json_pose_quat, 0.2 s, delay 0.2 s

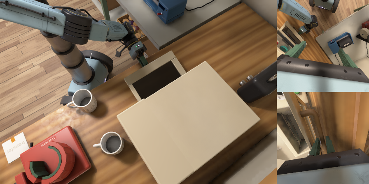R 559 -150 36, 67 -65 -36, -25 26 -93, 20. L 481 77 407, 0 0 -100, 0 100 0, 110. Camera 603 -556 761, -8 36 -93, 98 20 -1
{"right": {"position": [0.559, -0.150, 0.036], "rotation": [0.220, -0.318, 0.761, -0.520], "gripper": 0.020}, "left": {"position": [0.481, 0.077, 0.407], "rotation": [0.000, 0.000, -1.000, 0.000], "gripper": 0.110}}

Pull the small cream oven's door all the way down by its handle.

{"right": {"position": [0.537, -0.129, 0.064], "rotation": [0.221, -0.318, 0.762, -0.520], "gripper": 0.040}, "left": {"position": [0.481, 0.076, 0.407]}}
